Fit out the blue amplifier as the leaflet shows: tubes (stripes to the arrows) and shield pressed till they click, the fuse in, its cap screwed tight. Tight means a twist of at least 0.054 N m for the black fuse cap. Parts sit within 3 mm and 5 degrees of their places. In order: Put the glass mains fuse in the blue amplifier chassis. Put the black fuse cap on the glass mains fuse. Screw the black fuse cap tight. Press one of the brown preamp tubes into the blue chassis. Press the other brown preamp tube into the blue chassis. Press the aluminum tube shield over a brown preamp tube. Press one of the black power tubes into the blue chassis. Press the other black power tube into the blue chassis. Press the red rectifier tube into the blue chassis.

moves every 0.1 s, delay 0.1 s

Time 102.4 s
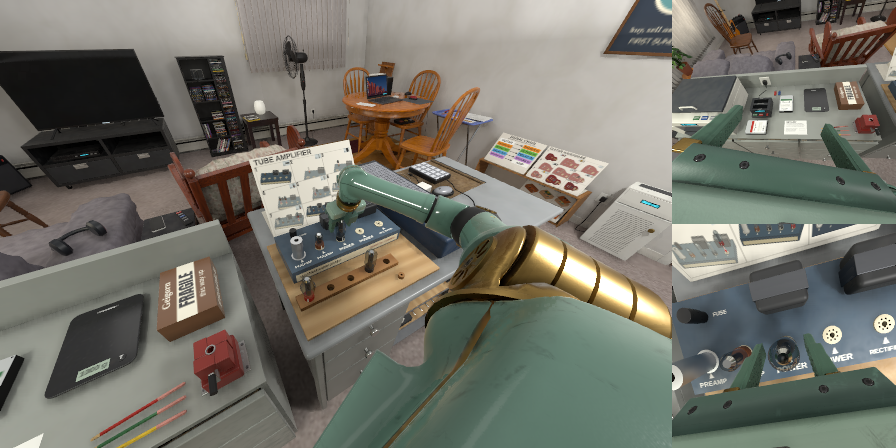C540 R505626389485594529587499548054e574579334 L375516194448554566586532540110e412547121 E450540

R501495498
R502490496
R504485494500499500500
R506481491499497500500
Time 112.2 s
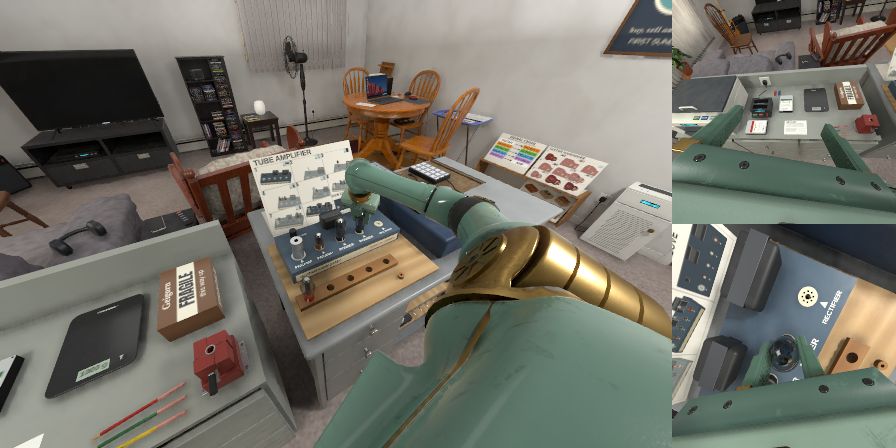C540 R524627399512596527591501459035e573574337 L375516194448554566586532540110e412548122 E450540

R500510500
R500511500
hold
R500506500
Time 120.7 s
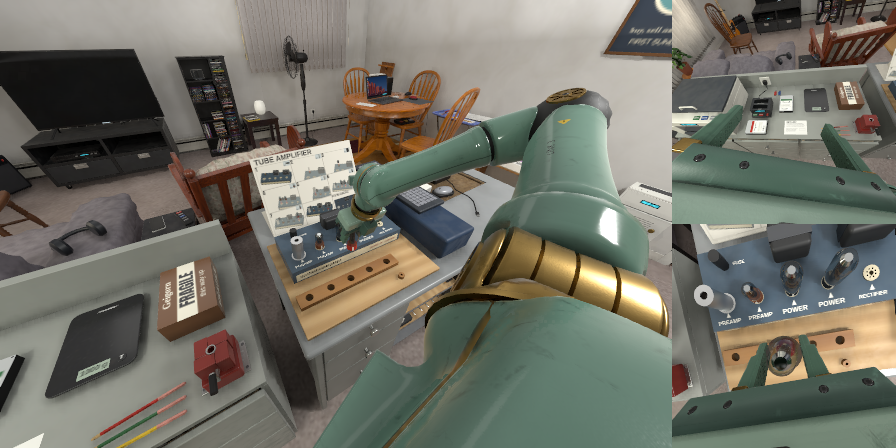C540 R515612363482594528585500553041e587528334 L375516194448554566586532541110e412547122 E450540

R538499539501492500500
R534501540501492500500
R530503542501492500500
R526506545501491500500
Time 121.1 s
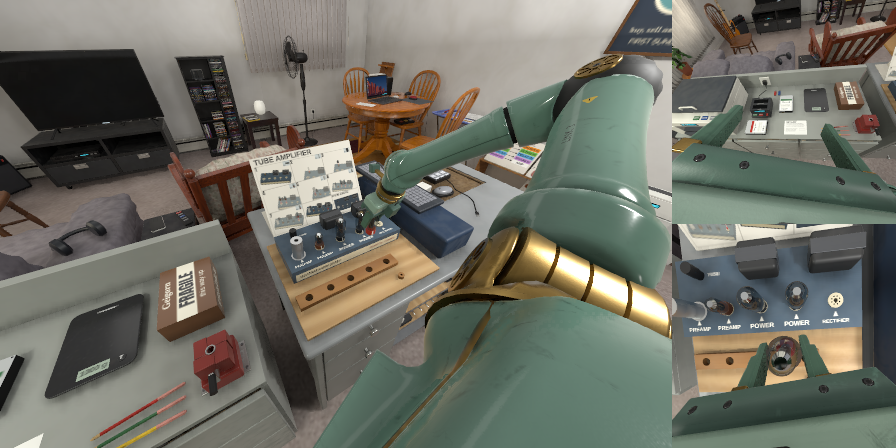C540 R530613380478594526578501563041e589518329 L375516194448554566586532540110e412548121 E450540

R522510547501491499500
R518512546501492499500
R514514543501493500500
R511514535501494500500
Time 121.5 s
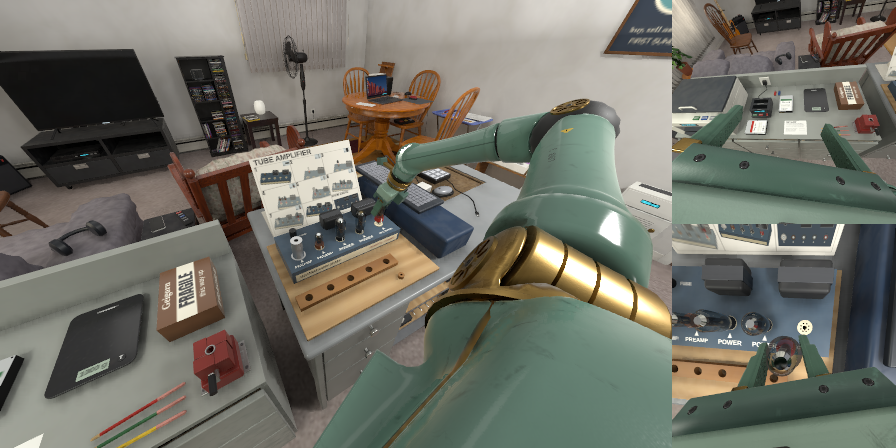C540 R539618401474594523569501573041e589536334 L375516194448554566586532540110e412548121 E450540

R508515524501495500500
R505513514
R502510505501499499500
R500505500
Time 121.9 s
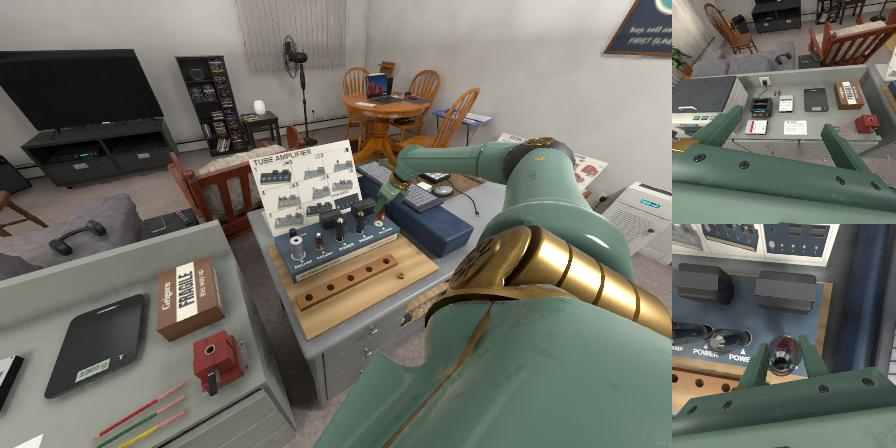C540 R541623409473594523565501576041e587546336 L375516194448554566586532540110e412547121 E450540

R500502499
hold
hold
hold
hold
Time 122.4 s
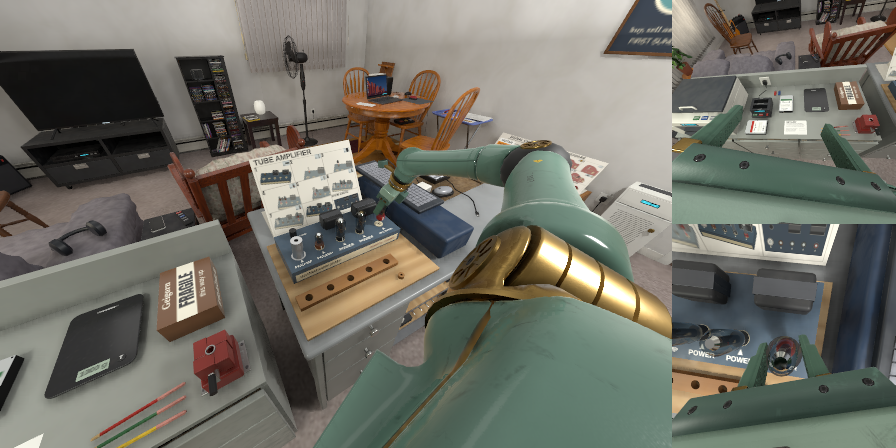C540 R541624409473594523565500576041e587547336 L375516194448554566586532540110e412547121 E450540

R498504499500498500500
R497508498500497500500
R497507499
R500504499500499500500
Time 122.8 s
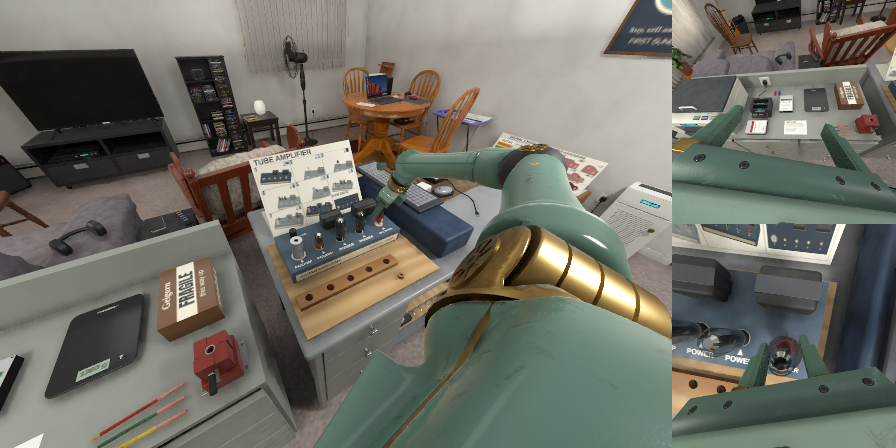C540 R540627408473594522563500578041e586549336 L375516194448554566586532540110e412547121 E450540

R500503500
R501503500
R500503500
R500503500
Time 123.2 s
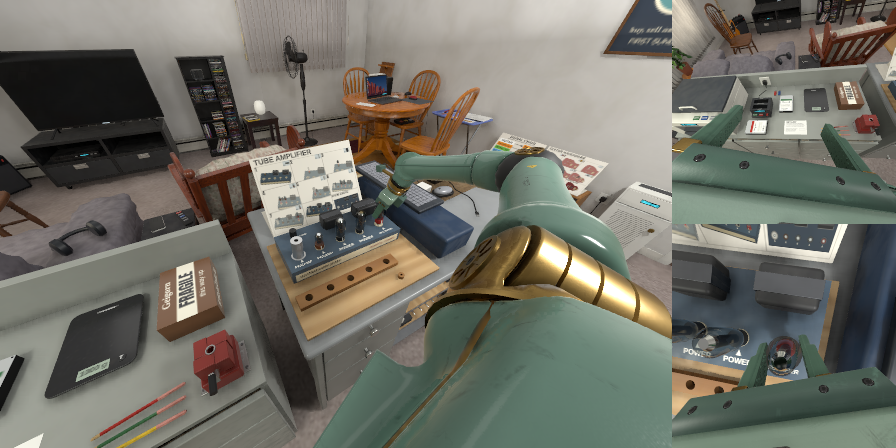C540 R540628408473594522563500578041e586550336 L375516194448554566586532540110e412547121 E450540

hold
hold
hold
R500503500
R500507500
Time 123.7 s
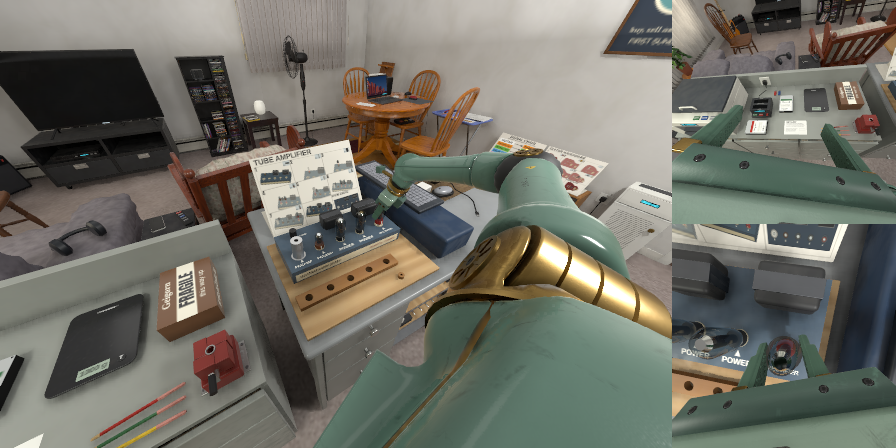C540 R540629408473594522563500578041e586550336 L375516194448554566586532540110e412547121 E450540

R500508500
R500508500
R501510499
R501512500
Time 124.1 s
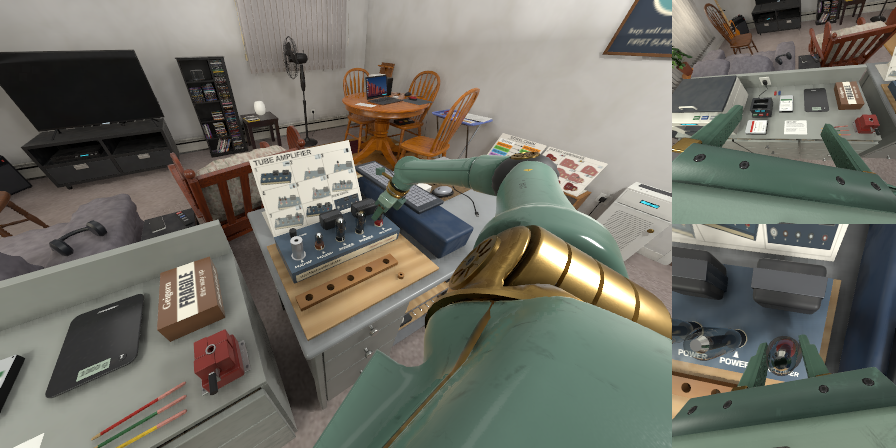C540 R540630409472593523563500578041e586552337 L375516194448554566586532541110e412548122 E450540

R500513500
R500512500
R500508500
R500504500
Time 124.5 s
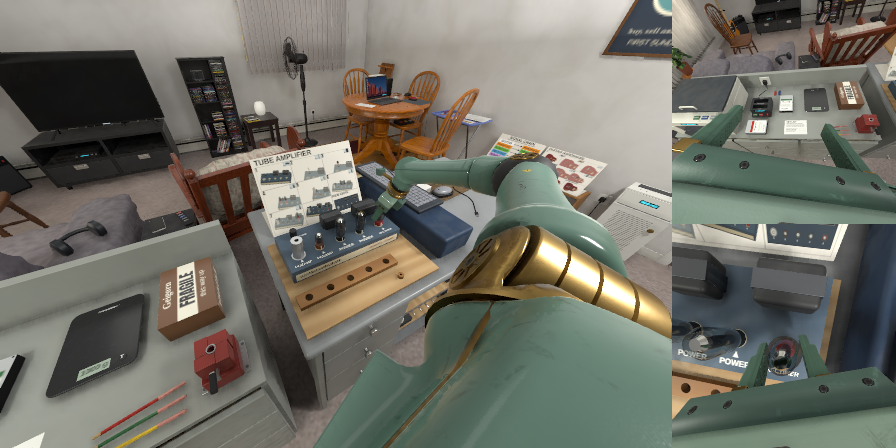C540 R540630409472593522563500578041e586552337 L375516194448554566586532541110e412548122 E450540

R500501500
R500498500
R500497500
hold
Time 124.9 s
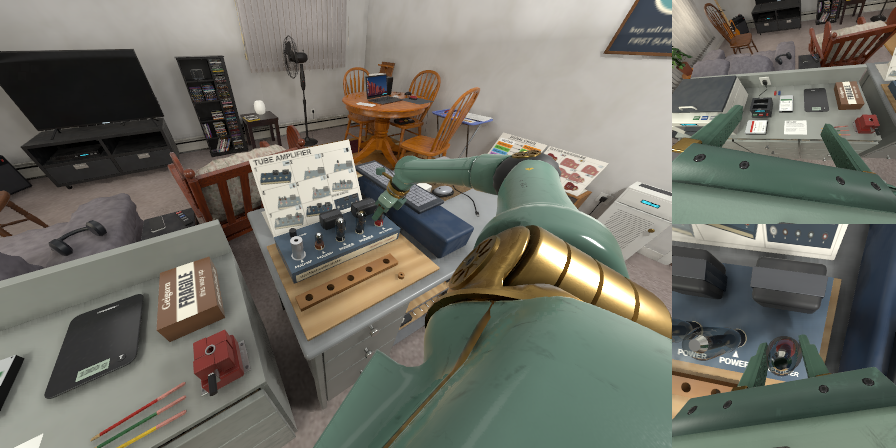C540 R540630408473594522563500578041e586551336 L375516194448554566586532540110e412547121 E450540

hold
R500497500500500500519
hold
hold
hold
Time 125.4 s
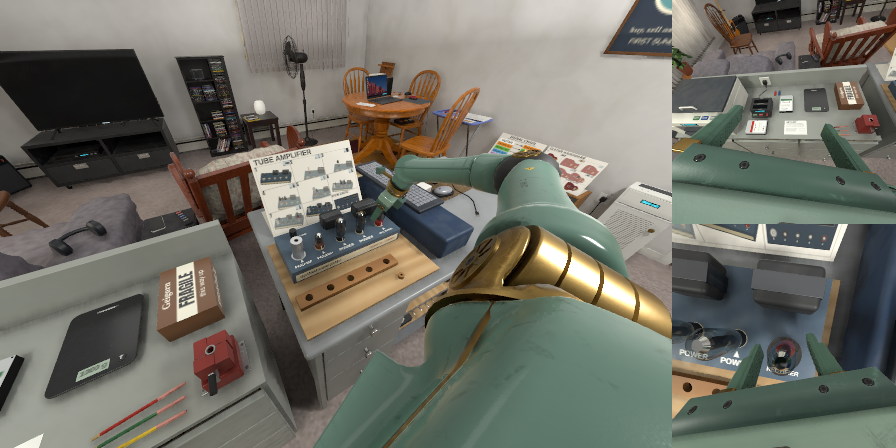C540 R540629408473594522563500578060e586551336 L375516194448554566586532540110e412547121 E450540

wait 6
R500500499
hold
hold
hold
R502496499
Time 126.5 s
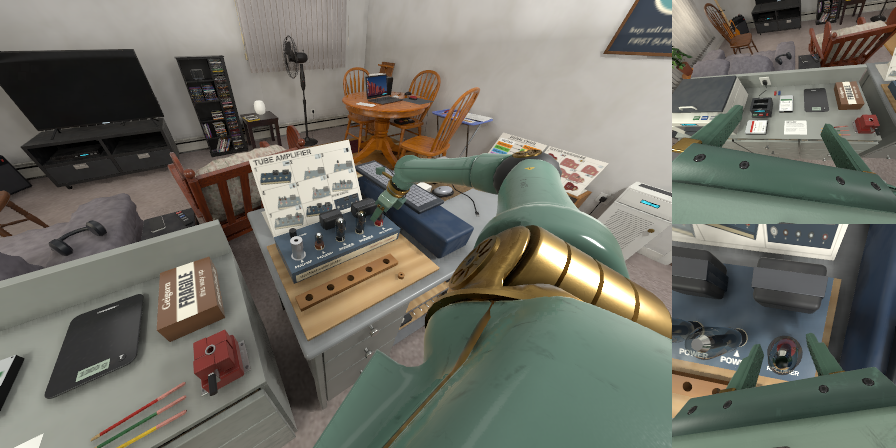C540 R540630408473594522563500578060e586551336 L375516194448554566586532540110e412547121 E450540

R503490498
R505482495
R507475492500501500503
R508470488500503499500
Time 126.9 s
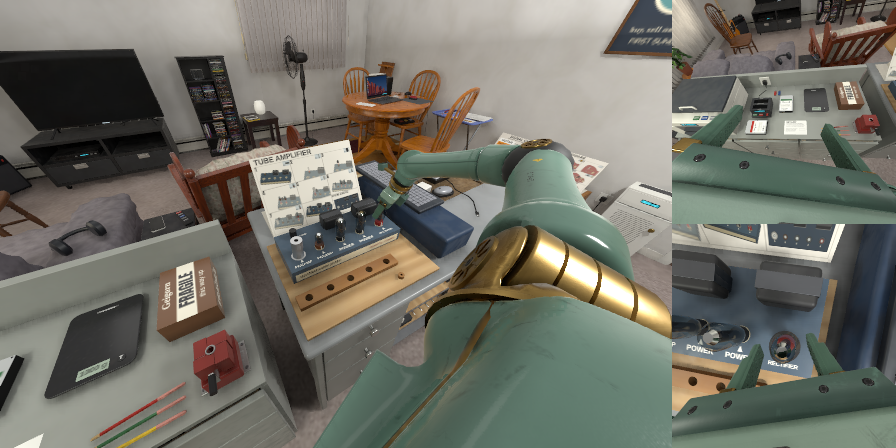C540 R542623406473594522563500577063e588542335 L375516194448554566586532540110e412547121 E450540

R507468484499506498507
R505469480499510497500
R503472477500513497510
R503475474500514496500
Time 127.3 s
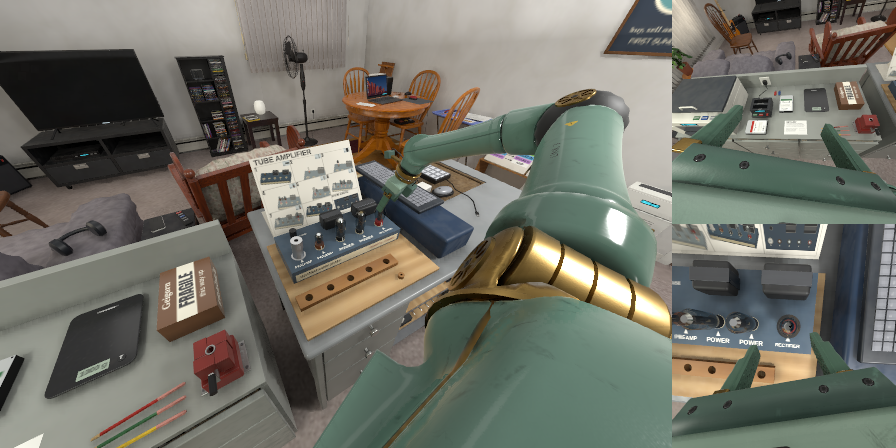C540 R545610398480595526573497568080e589523330 L375516194448554566586532541110e412547121 E450540

R502476472500515496508
R501478470501516496500
R501480469501516496500
R501483472501514497500e482463485
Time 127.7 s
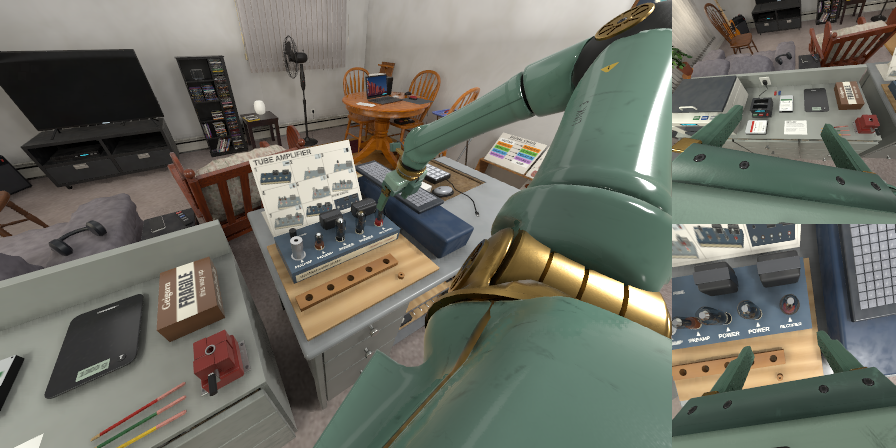C540 R546601386493595531587491549088e583502324 L375516194448554566586532541110e412547121 E450540

R501486476501512497500e484471487
R501491482501509498500e490482490
R501495488501505499500e496491493
R500498494500502500500e500497497
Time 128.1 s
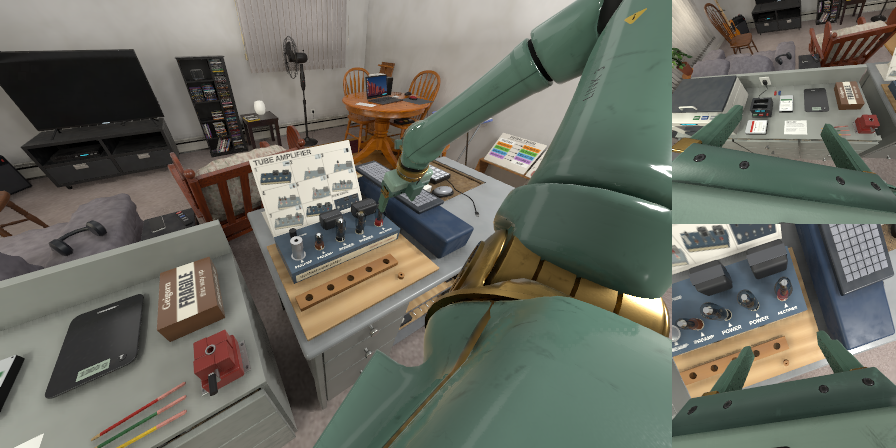C540 R546596378500594533592487537088e579493319 L375516194448554566586532541110e412547121 E450540

Re501500500
hold
hold
hold
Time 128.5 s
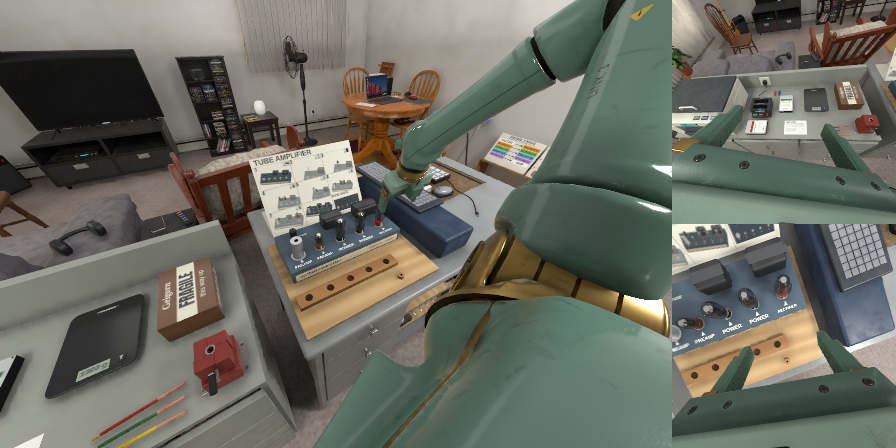C540 R546596378500594533592487536088e579494319 L375516194448554566586532540110e412548121 E450540

hold
hold
hold
hold
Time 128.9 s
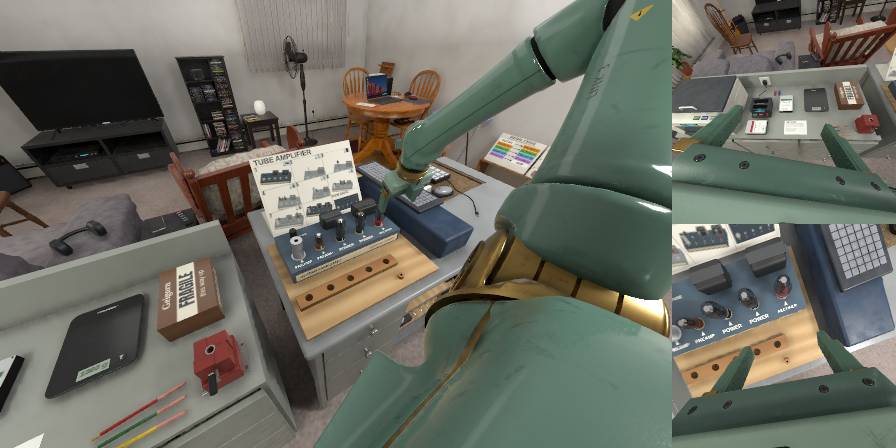C540 R546596378500594533592487536088e579494319 L375516194448554566586532540110e412548121 E450540

hold
hold
hold
hold
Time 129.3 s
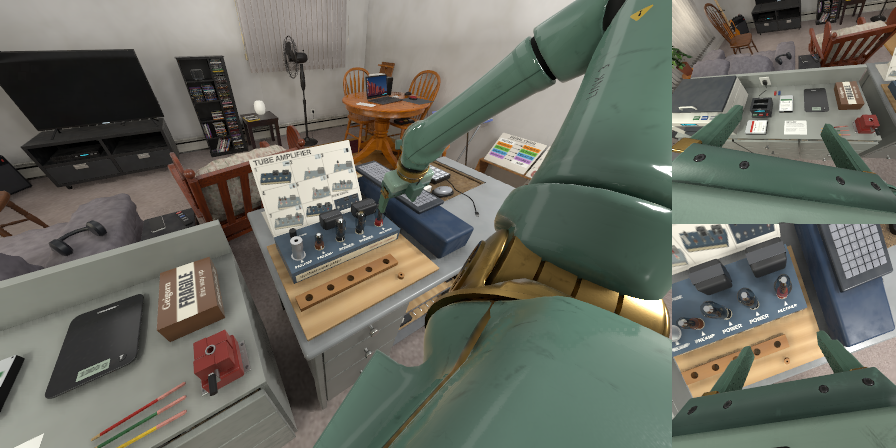C540 R546596378500594533592487536088e579494319 L375516194448554566586532540110e412548121 E450540

done
